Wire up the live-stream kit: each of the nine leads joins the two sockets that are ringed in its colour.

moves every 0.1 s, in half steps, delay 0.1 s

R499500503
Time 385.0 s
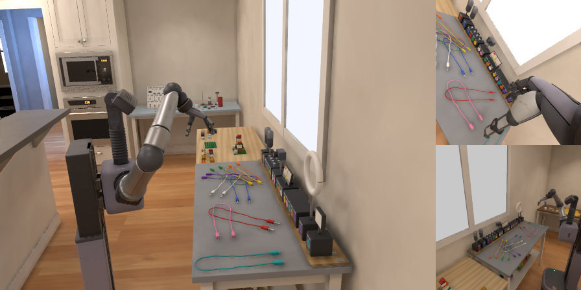C517 R477590588500600500596500528081t513490603i518589604m503590605r489590602e439594525

R499494503
R499482503e500484500
R499464503e500466500
R499448503e500450500
R498434501e498440504
R498436501e499442503
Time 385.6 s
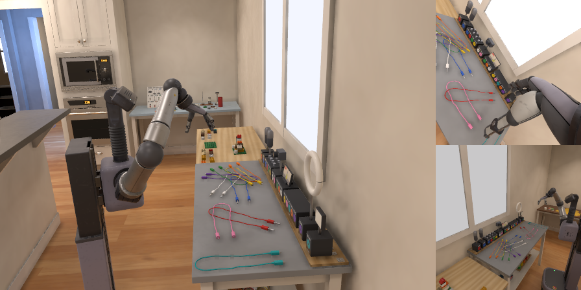C517 R477584588500600500596500528081t513490603i518589604m503590605r489590602e439587525

R499440503e499444503
R499446503e500448500
R499448503e500448500
R499448503e499448498
R499450503e501448497
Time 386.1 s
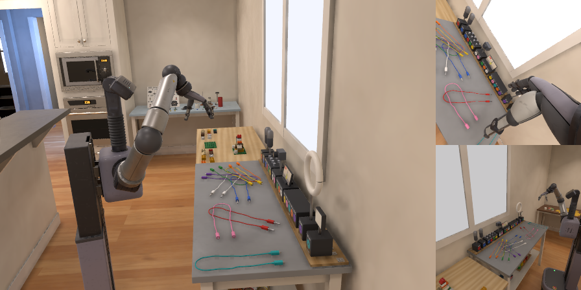C517 R477572588500600500596500528081t513490603i518589604m503590605r489590602e438575526

R499456503e502452492
R498472501e502466492
hold
hold
hold
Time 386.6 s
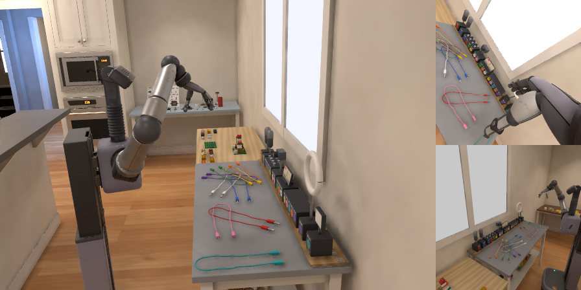C517 R477566588500600500596500528081t513490603i518589604m503590605r489590602e439569525

hold
B499499503
B497496508
B494492516
B491488524
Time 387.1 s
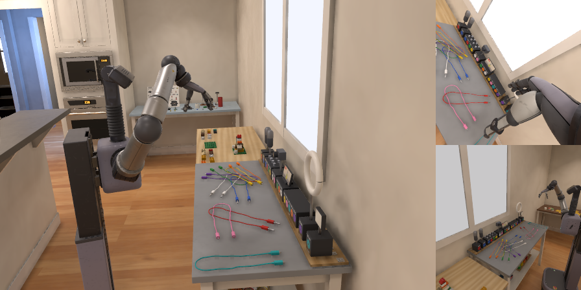C517 R477566589500600500595500530081t513490603i518589604m503590605r489590602e440569524

B488485533
R498498501 B486481540
B483478547
B481475553
B480472559
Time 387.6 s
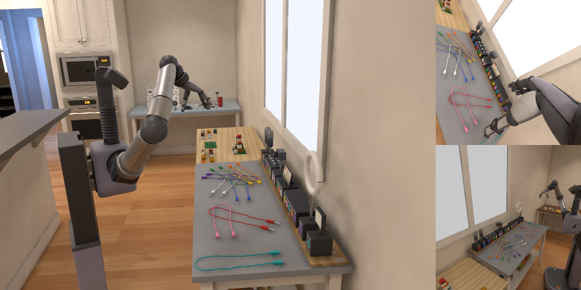C517 R473566592500600500589500545081t513490603i518589604m503590605r489590602e446569522

B478468564
B476466570
B475464574
B474462578
B473461580
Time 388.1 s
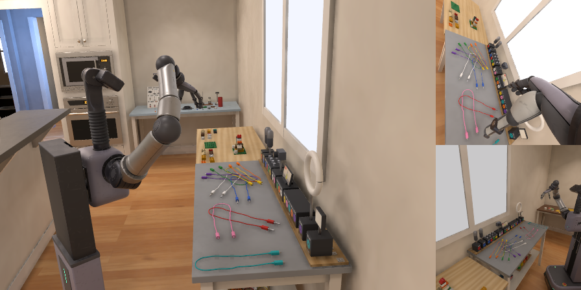C517 R466565594500600500577500564081t513490603i518589604m503590605r489590602e455569521

B472460583
B472459584
B472458585
B472459585
B472459584
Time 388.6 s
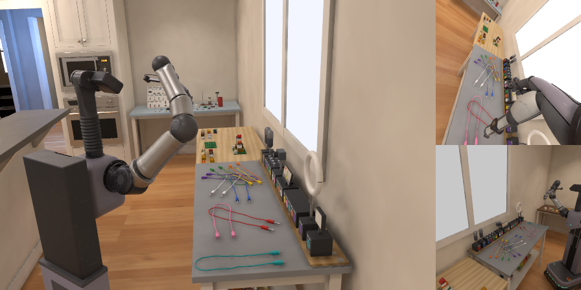C517 R456565596500600500551500586081t513490603i518589604m503590605r489590602e472569524

B472460582
B473461580
B474463577
B475465573
B477467568
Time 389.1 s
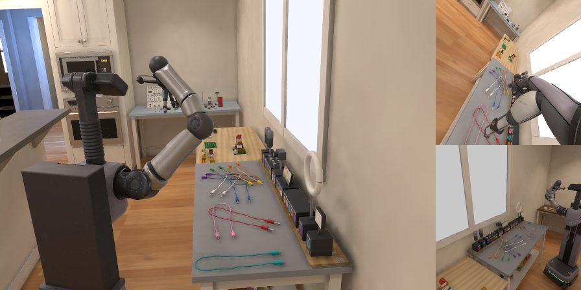C517 R448565594500600500526500597081t513490603i518589604m503590605r489590602e481569528

B478470563
B480472558
B482475552
B485479545
B487483537
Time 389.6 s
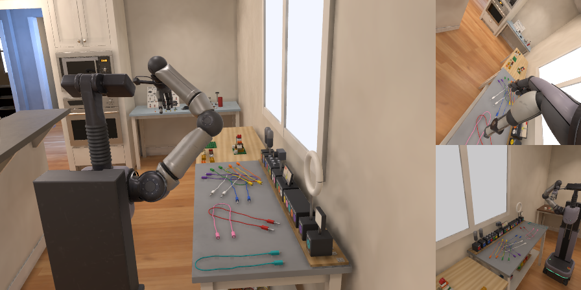C517 R442565592500600500503500600081t513490603i518589604m503590605r489590602e490568536

B489486530
B491489523
B494493515
hold
hold
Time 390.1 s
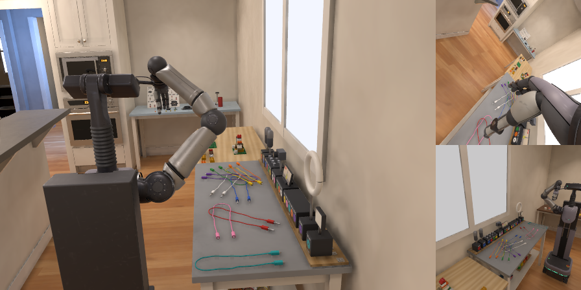C517 R440565590500600500495500600081t513490603i518589604m503590605r489590602e492568538

hold
hold
hold
hold
R496502500
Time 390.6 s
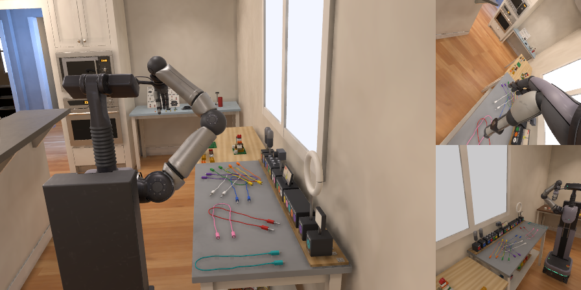C517 R440565591500600500495500600081t513490603i518589604m503590605r489590602e492569538

R494508506496504500500
R491520512491508501500
R492536521486514504500e494498506
R490554530480518505500e492496507
R488570535474526507500e490496511
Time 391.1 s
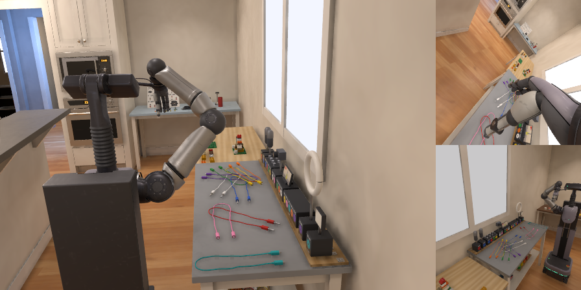C517 R439571594498600493502507600081t513490603i518589604m503590605r489590602e491568539

R490588538467532508500e488494514
R492604542463540508500e485494518
R500618542460548508500e484494519
R509632539456558505500e482496520
R520644533455566503500e480496521
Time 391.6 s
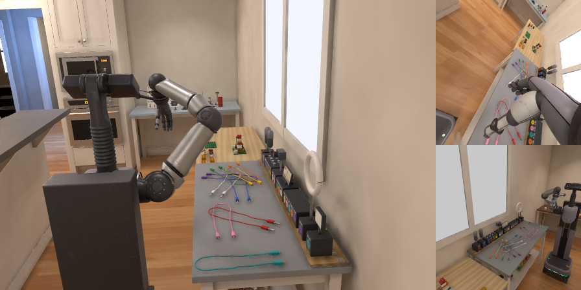C517 R438593601487594469529534589081t513490603i518589604m503590605r489590602e488567543

R532652523454576502500e480496521
R545658513455584499500e480496521
R559658502455592495500e480496521
R573656489456600489500e480496521
R588652475459606483500e479496520
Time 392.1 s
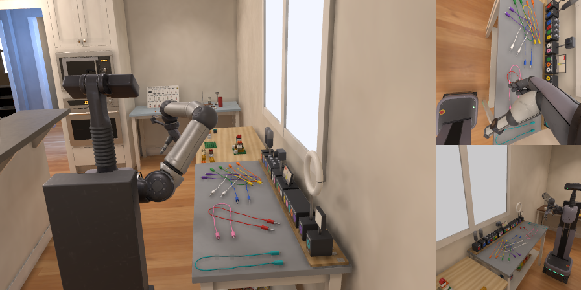C517 R447625603463581454572556541081t513490603i518589604m503590605r489590602e484566548

R600644461462610476500e481496519
R611632447466614471500e480496517
R620616435469616465500e480496514
R625598425473616458500e479496512
R629580416475614454500e481496511
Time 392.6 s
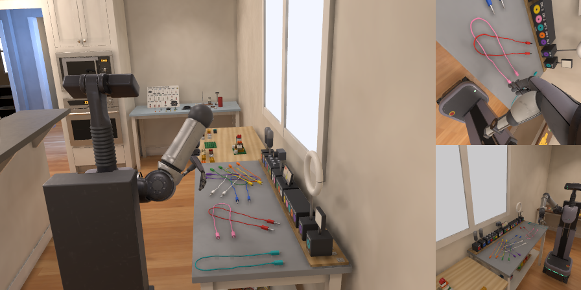C517 R470652594448581473583540460081t513490603i518589604m503590605r489590602e480566551

R628564409478610452500e481494511
R624546404482606450500e482494509
R619530403485600448500e482494509
R610516404487594447500e483494506
R599504408488586449500e483494506
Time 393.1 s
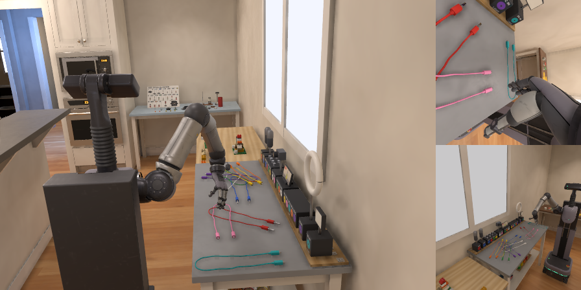C517 R496663575467594496537509408081t513490603i518589604m503590605r489590602e477564553

R587496412490576452500e484494505
R574490421493566457500
R561486431493556462500
R547486442495546468500
R536486455496536474500
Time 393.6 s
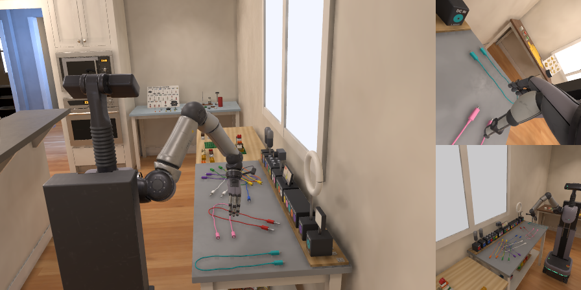C517 R513662559496600500491500400081t513490603i518589604m503590605r489590602e474563553

R524490469499524482500
R513492483498514489500
R504496491500506496500
hold
hold
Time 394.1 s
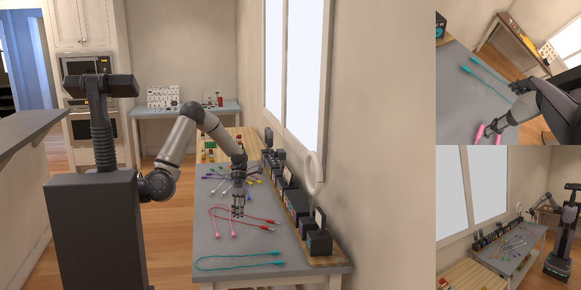C517 R517660555504600499480500402081t513490603i518589604m503590605r489590602e473563553

hold
hold
hold
R496498500
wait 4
R511510487499496498500t500508501i500492501m500492500r500492500e498508513
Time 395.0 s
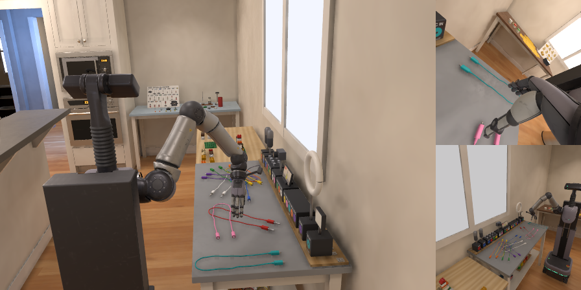C517 R516660555504600499480500402081t513490603i518589604m503590605r489590602e473563553

R526524470500492496500t500512501i500488501m500488500r500488500e500518523
R548544448499486491500t500512501i500487500m500488500r500488500
R565558433497480488500t500512500i500489500m500488500r500488500
R574568421498478485500t500511500i500488500m500488500r500488500
R575570420498476485500t500511500i500488500m500488500r500488500
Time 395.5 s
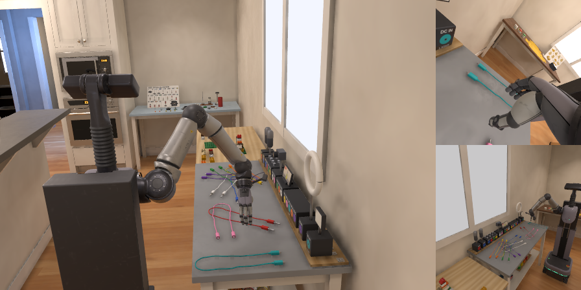C517 R527670545510599499490500401051t513507605i518570605m503571605r490571602e477569558

R568562427499478487500t500511500i500488500m500488500r500488500
R558554437500482488500t500510500i500495500m500489500r500489500
R543540451501486490500t500509500i500495500m500495500r500495500e536536502
R531530463500490493500t500504500i500496500m500496500r500497500
R519518477t500500499i500499500m500499500
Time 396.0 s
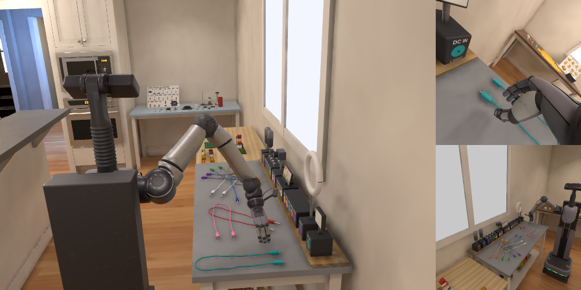C517 R538680534517599500502500400025t513520605i518559605m503558605r490558602e484576560

R511510487501496497500t501508498i500495499m500496499
R505504492t500501500i500499500m500499500r500499500
Rt500507499i500495499m500498499
R501500497t499498501i500501500m500501500
R499500498499500498500
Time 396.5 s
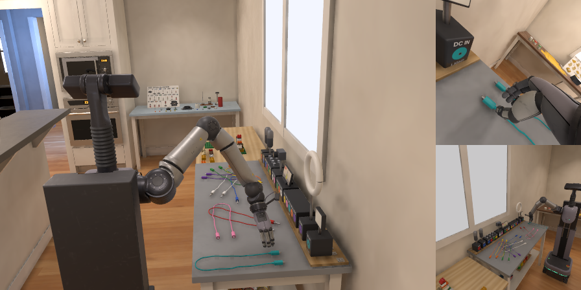C517 R540682531519598501504500400016t513526604i518554605m503555605r490557602e486579559

hold
hold
R498498501t500499500
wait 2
R511518496
R520538490
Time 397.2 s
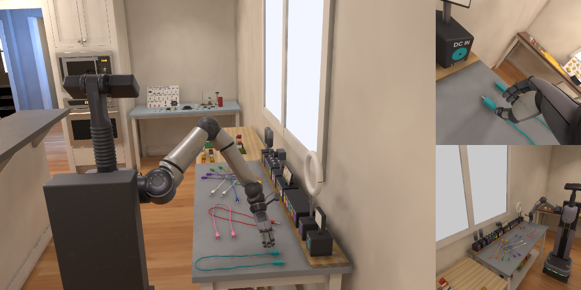C517 R541682531519598501504500400021t512522605i518556605m503556605r490557602e487580560

R523550488
R518546491501498497500
R508532498
R502520499
R498510501500500500500
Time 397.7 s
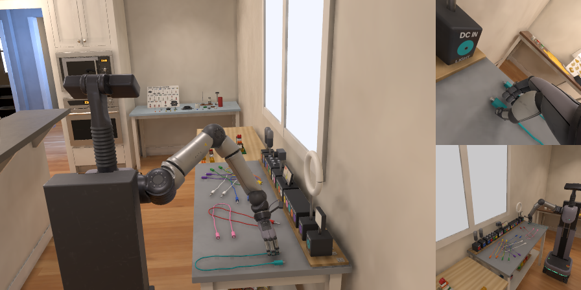C517 R545691529520598501505500400021t512522605i518556605m503556605r490557602e491588561

hold
R499502498
hold
hold
hold
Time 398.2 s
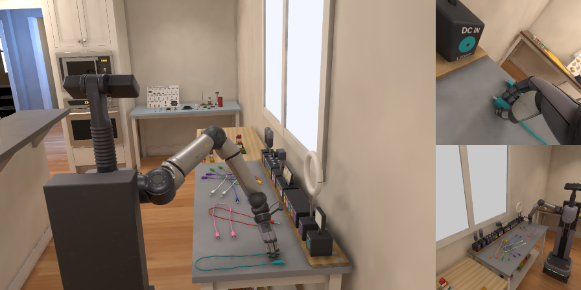C517 R545692529520598501505500400021t512522605i518556605m503556605r490556602e492588561

hold
R497502499
R497504499
R498506501
R498498501
hold
Rm500501501
Rr500501500
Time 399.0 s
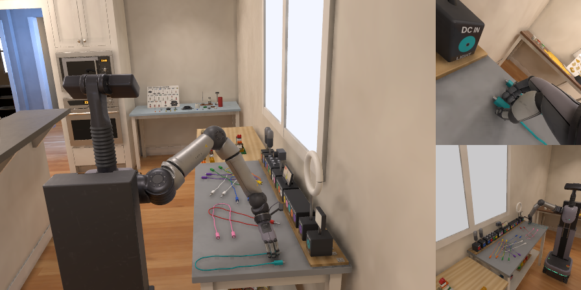C517 R545692529520598501505500400021t512522605i518556605m503556605r490557602e492588561

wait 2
Rt500506500i500496500m500495500r500495500
R497502499
R498500501i500496500m500495500r500495500
Rt500505500i500496500m500495500r500495500
R498498501t500501500i500496500m500495500r500495500
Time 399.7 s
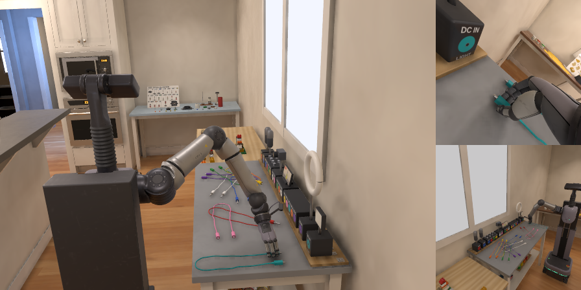C517 R545692529520598501505500400012t512527605i518552605m504551605r490551602e492588561

R498494501t501505498i500498499m500499499r500496500
R498482501t502517494i500493497m500497498
R499464498t503527488i499488495m500495497
R501442497496500500500t503527487i499486494m500492496r500499500
R503430498487500498500t502518492i499489496m500494497
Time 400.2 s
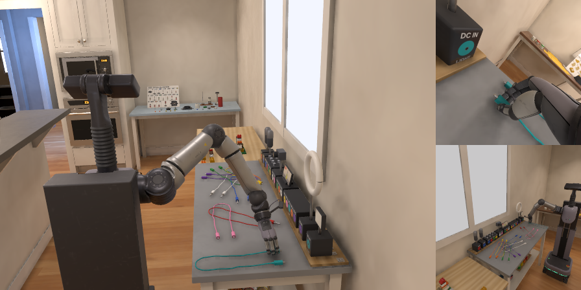C517 R545688529520598500505499400008t513531604i517552605m503551605r490547603e490585561

R514438496468502498500t501516493r500496498
R522458494450502498500t501516494e484542543
R526476493442502497500r500497499e495566545
R524486493447502497500t502518493i500489496m501495498
R516490492458502497500
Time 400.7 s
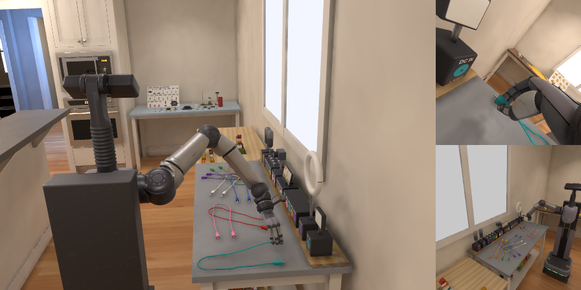C517 R549679527521593471504469405009t513530604i517551605m503551605r489546602e487591568

R512494493469500500500
R507496496479500501500
R504498495488500500500
R502498499495500499500
R499498498497500499500
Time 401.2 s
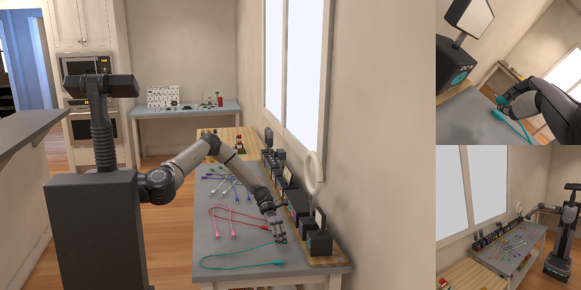C517 R551678526521588456503455411009t514530604i517551605m504551605r489545602e487598570

hold
hold
hold
R516504500500492500500
R535512500498486501500
R557520501498480501500
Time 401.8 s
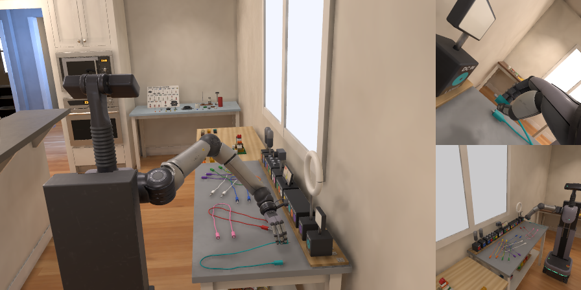C517 R553679526522587456506454411009t514530604i517551605m504551605r489545602e487599570

R567524499498476501500
R563520500500480500500
R551512500500486500500
R536504502
R526500501
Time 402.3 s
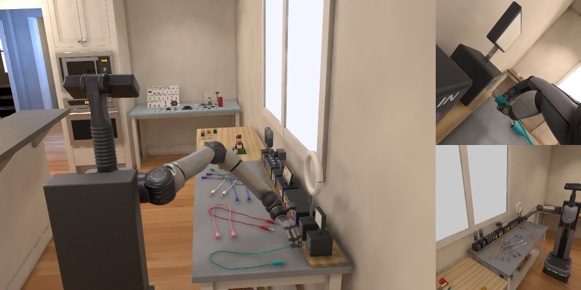C517 R566683526527587459517454413009t514530604i517551605m504551605r489545602e492606568

hold
hold
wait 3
R500498500
R502498499
R504498500
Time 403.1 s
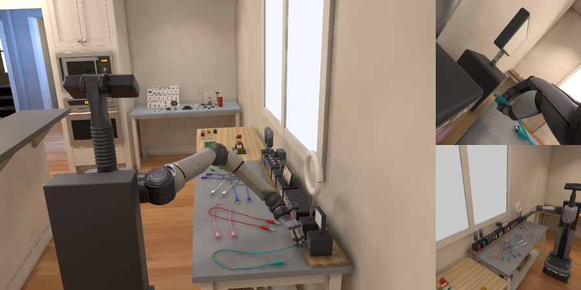C517 R568683526527587459517454413009t514530604i517551605m504551605r489545602e493607567

R509498499
R511500503
R514500503
R516500504t502521491i500488496m500494498
R517500501t503525489i500486495m500493497r501497499e515506486
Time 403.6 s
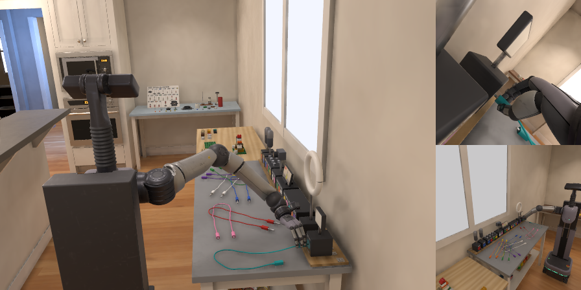C517 R569683527527587459517454413009t512530604i517551605m504551605r489546602e495608566

R518500503t504526488i499485494m500492497
R522502505i499485494r501495498
R523502507t505527488
R526502508
R528504509
